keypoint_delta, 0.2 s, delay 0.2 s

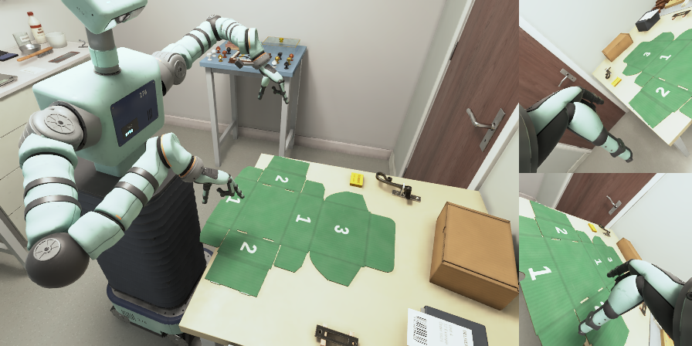R -90 562 579, 12 99 0, 99 -12 7, 61, tips 13 -11 103, 13 89 104, 5 37 63. L 52 466 970, 0 100 -9, -92 4 39, 61, tips 13 10 103, 13 -89 104, 5 -37 63. Base. Camera 677, 1 63 77, 100 -1 0

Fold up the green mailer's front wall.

R501500501495501499504500500t500500500i500500500m500500500 L534558431503502501483491453t500500500i500500500m500500500 B500500500
